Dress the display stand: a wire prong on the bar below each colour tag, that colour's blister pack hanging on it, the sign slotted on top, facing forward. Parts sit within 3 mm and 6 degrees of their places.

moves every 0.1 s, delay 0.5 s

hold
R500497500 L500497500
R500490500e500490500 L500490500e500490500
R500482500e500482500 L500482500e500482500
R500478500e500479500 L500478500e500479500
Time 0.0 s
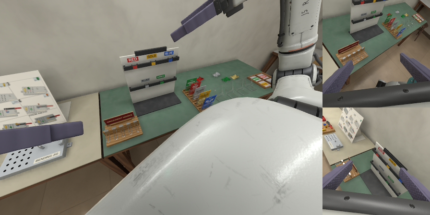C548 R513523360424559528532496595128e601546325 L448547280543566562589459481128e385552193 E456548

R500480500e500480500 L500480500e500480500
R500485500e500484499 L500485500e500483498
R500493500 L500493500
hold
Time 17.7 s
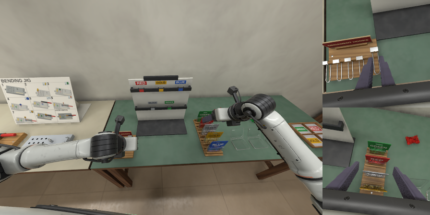C544 R568612344497586550600500506093e608586253 L461626318497589546600500506017e387575274 E507545

L540484526e539484523
L540484526e540489517
L540485527500500499500
L540485527
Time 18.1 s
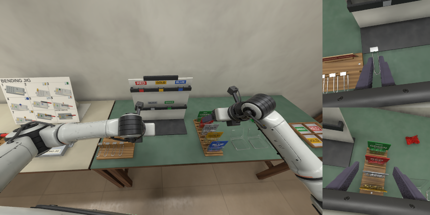C544 R568612344497586550600500506093e608586253 L478619329497589546600501506017e404572291 E507545

L538486526
L531490526
L521494527
L510499523
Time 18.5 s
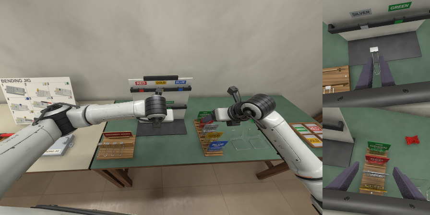C544 R568612344497586550600500506093e608586253 L493614339496589546600501506017e421563303 E507545

L503502518
L500502510
hold
hold
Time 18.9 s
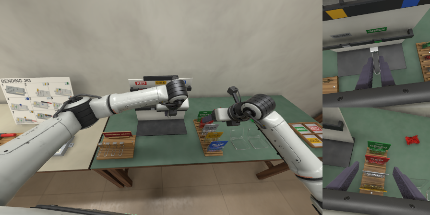C544 R568612344497587550600500506093e607586253 L510608352497589545600500507017e438558307 E507545

hold
L499505502500500501500
L499510505
L500513504500501501500
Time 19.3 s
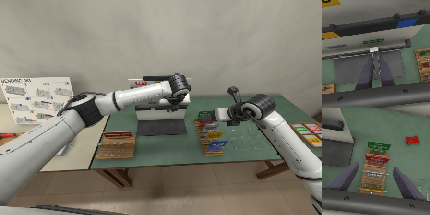C544 R568612344497586550600500506093e608586253 L511608359497589546600500506017e442557307 E507545

L500513501
L500512500500500500500
L500511500
L500506500
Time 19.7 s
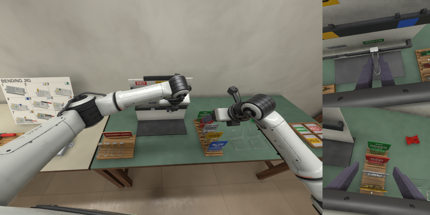C544 R568612344497586550600500506093e608586253 L511610359497589546600501506017e442557307 E507545

L500502500
hold
hold
L500500500500500500511
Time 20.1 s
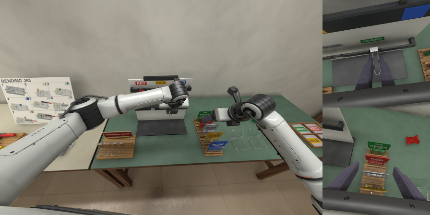C544 R568612344497586550600500506093e608586253 L511615360496589546600501506017e442559306 E507545

hold
hold
hold
hold
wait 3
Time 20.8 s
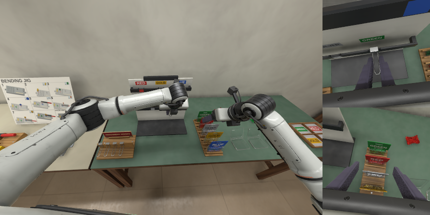C544 R568612344497586550600500506093e608586253 L511616360496589546600501506017e442560306 E507545

L500493494
L499486486
L492484479
L483486475
L470493473
L459502472
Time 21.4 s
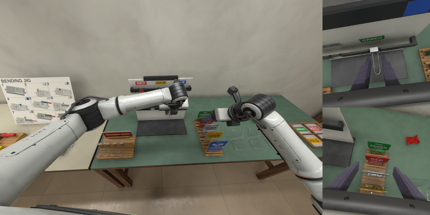C544 R568612344497586550600500506093e608586253 L511616360496589546600501506028e442560306 E507545

L453507471
L452508472498500500500
L452511472
L453514472
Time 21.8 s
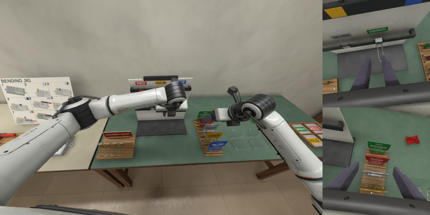C544 R568612344497586550600500506093e607586253 L506609350497589546600501506028e437559307 E507545

L453517472
L454520473
L456522474499499500500
L457523475
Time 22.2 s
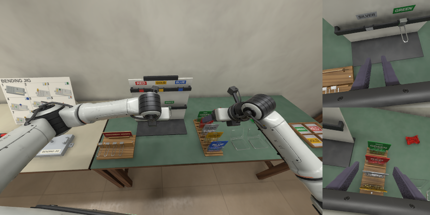C544 R568612344497586550600500506093e608586253 L489611340497589546600500505028e417562302 E507545

L459523476
L463522477
L472516483499500500500
L482510489
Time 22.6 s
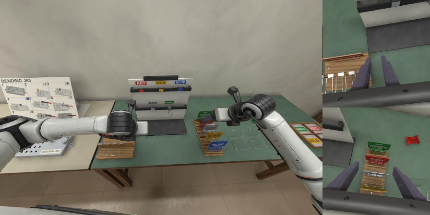C544 R568612344497586550600500506093e608586253 L467619326497589545600500506028e396564291 E507545

L491505495
hold
hold
hold
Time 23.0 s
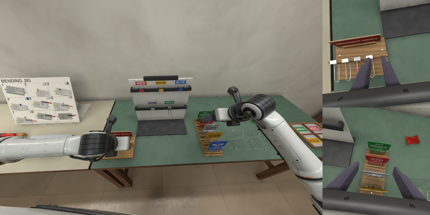C544 R568612344497586550600500506093e608586253 L452628317497589545600500506028e380562274 E507545

L500509500
L500517500
L500519500
L501516500
L500510500
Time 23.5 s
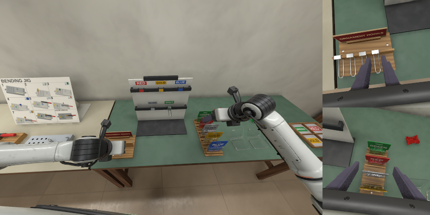C544 R568612344497587550600500506093e608586253 L447631314498590544600500506028e375560269 E507545

hold
hold
hold
L500500500500500501485
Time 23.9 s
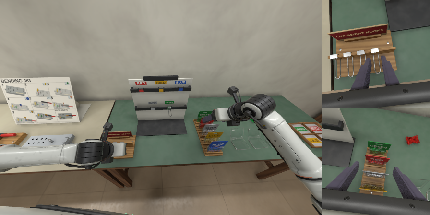C544 R568612344497587550600500506093e608586253 L447636314497590544600500506028e376562269 E507545

hold
hold
hold
hold
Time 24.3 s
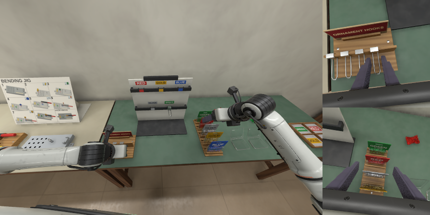C544 R568612344497586550600500506093e608586253 L447639314497590544600500506028e376563269 E507545

hold
hold
hold
hold
L500500500500500500495
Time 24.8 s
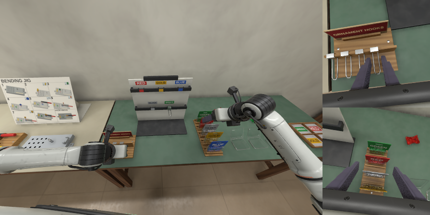C544 R568612344497586550600500506093e608586253 L447639314496590544600501506028e377563269 E507545

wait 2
L500492500e498493503
L501483500
L502476502
L504473505500500500500
L513475513
L523480520
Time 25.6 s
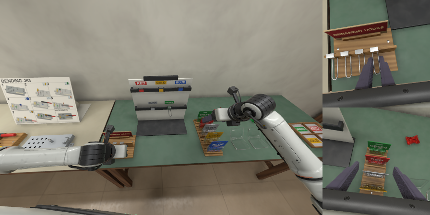C544 R568612344497586550600500506093e608586253 L447639314497590544600501506017e377563269 E507545

L530482527
L533482530
L534482531
L535482532e535498531
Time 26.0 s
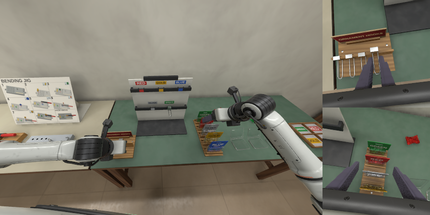C544 R568612344497586550600500506093e608586253 L447631314497590544600501506017e376559271 E507545

L535482532500500499500
L535482531
L534483531
L533484531
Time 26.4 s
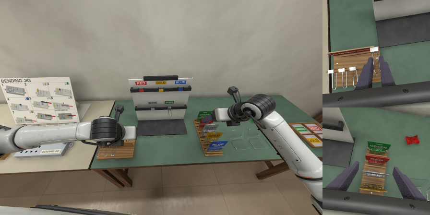C544 R568612344497587550600500506093e608586253 L459621325497590544600501506017e387562284 E507545

L526488530
L518493529
L508498524
L502501517
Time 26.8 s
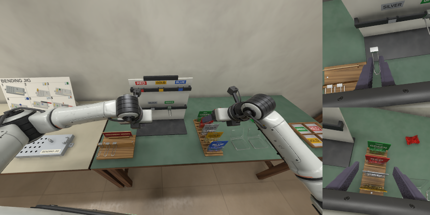C544 R568612344497587550600500506093e608586253 L474613339497590543600500506017e403561296 E507545

L500501509
hold
L500500500
hold
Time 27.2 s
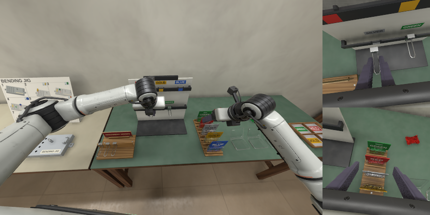C544 R568612344497586550600500506093e607586253 L486608352497590543600500506017e416558303 E507545

L499501500
L499505502500500501500
L500509505500500502500
L501511504
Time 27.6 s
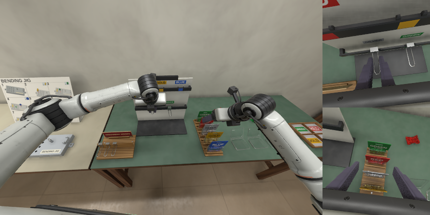C544 R568612344497586550600500506093e608586253 L486608357497590544600500506017e418558304 E507545

L500511501
L499511500
L500511500
L500507500
hold
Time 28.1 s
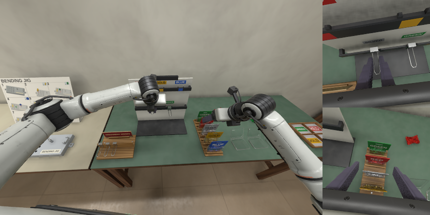C544 R568612344497586550600500506093e608586253 L486610358496590544600501506017e418558304 E507545

hold
hold
L500500500500500500511
hold
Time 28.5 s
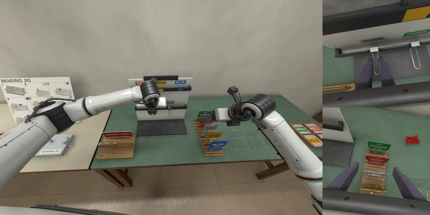C544 R568612344497586550600500506093e608586253 L486615359496590544600502506017e419560303 E507545

hold
hold
hold
hold
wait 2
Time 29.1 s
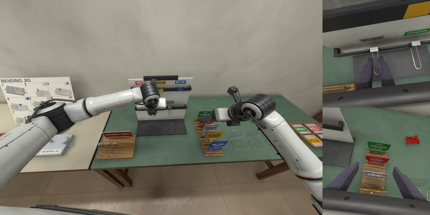C544 R568612344497586550600500506093e608586253 L486616359496590544600502506017e418561303 E507545

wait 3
L501493494
L500487486
L496485476
L489489469
L480500464
L472510460500500500500
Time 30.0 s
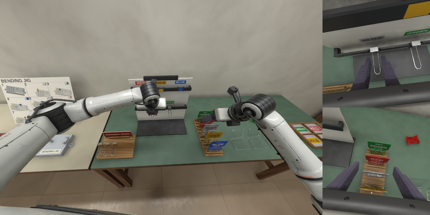C544 R568612344497586550600500506093e608586253 L486616358496590544600502506028e418561303 E507545

L465515461
L461518465500500500500
L459519470e457499471
L457520473500500500500e457495467
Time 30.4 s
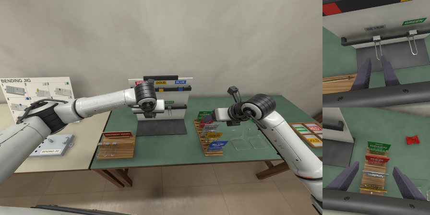C544 R568612344497586550600500506093e607586253 L483610347496590544600501506028e414560302 E507545

L455520475e457493462
L456521475500500500500e460489459
L458519476
L461517478501500500500
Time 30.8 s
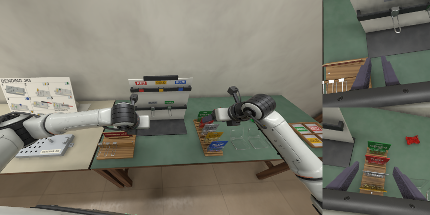C544 R568612344497586550600500506093e608586253 L468617331497589545600501506028e398563293 E507545

L471513484
L481509489
L491504495
hold
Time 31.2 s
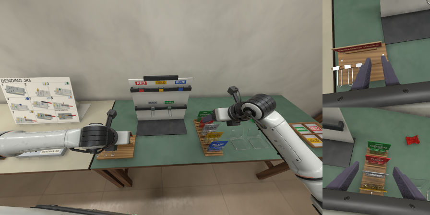C544 R568612344497586550600500506093e608586253 L449626320497589546600500506028e380559276 E507545

hold
L500500501
hold
L500500501
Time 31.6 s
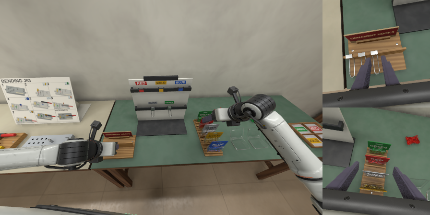C544 R568612344497586550600500506093e608586253 L438631313497588547600500506028e370553262 E507545

L500500501
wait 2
L500508500
L500517500
L500519500
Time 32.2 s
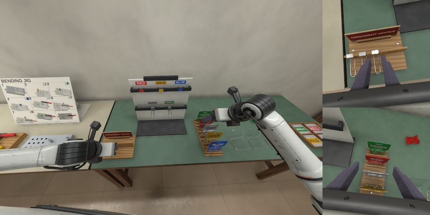C544 R568612344497586550600500506093e608586253 L437631313497588547600500506028e369553262 E507545

L500516500
L500510500
hold
hold
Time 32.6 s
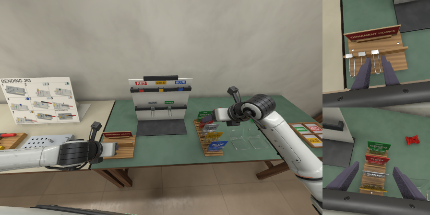C544 R568612344497586550600500506093e608586253 L437633314497588547600501506028e370554262 E507545

hold
hold
hold
L500499499
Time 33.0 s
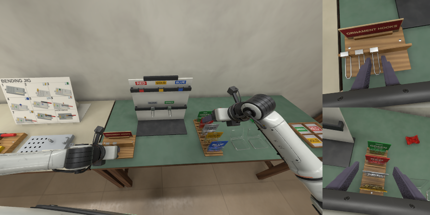C544 R568612344497586550600500506093e608586253 L437639314497588547600500506028e371557262 E507545

hold
hold
hold
L500501500500500500485
hold
L500500500
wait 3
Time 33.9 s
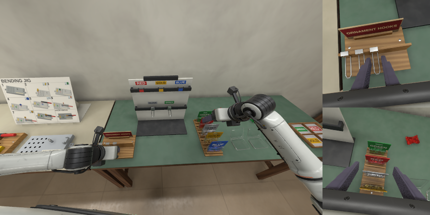C544 R568612344497586550600500506093e608586253 L437639313497588547600500506028e371556262 E507545

L500500500500500500495
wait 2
L500491500
L500481500
L503474502
L507471504
L519471509
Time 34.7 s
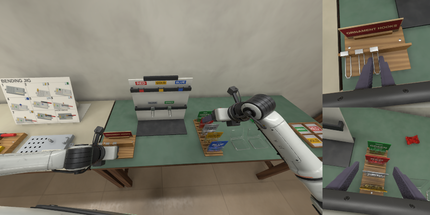C544 R568612344497586550600500506093e608586253 L437639313497588546600500506017e371556262 E507545

L530474513e521510534
L538475517e530511544
L541474519
L542473519
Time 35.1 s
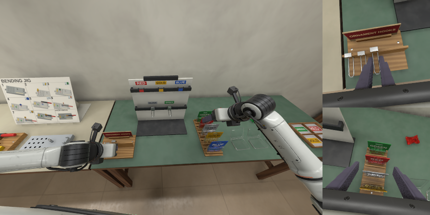C544 R568612344497586550600500506093e608586253 L438633313497588546600500506017e370554262 E507545

L542474519
L542474519
L542474518
L543474518e544480532
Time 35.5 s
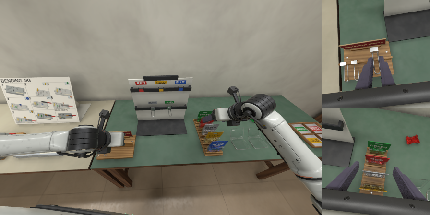C544 R568612344497587550600500506093e608586253 L447621318497589546600500506017e378557275 E507545

L543474519500500499500e541469529
L542473519e540470523
L541474518e541474518
L541474519e540471514
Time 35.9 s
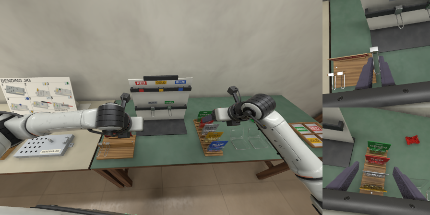C544 R568611344497587550600500506093e608586253 L468608327497589546600501506017e396559292 E507545

L542474519e542471511
L542473519
L542474519
L541473519
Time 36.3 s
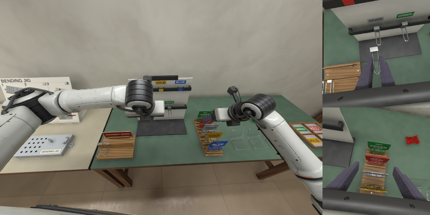C544 R568612344497586550600500506093e607586253 L486597336497589546600500506017e414549305 E507545

L539476518
L532481520
R500500500 L523488522
L511496521
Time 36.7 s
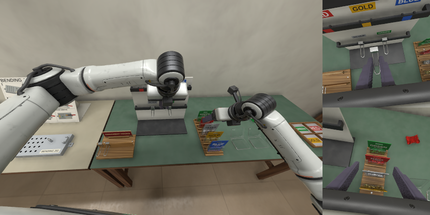C544 R568611343497587550600500506093e608585254 L504584344497589545600500506017e432536310 E507545

L503501518
L500502511
L499501503500500500500
hold
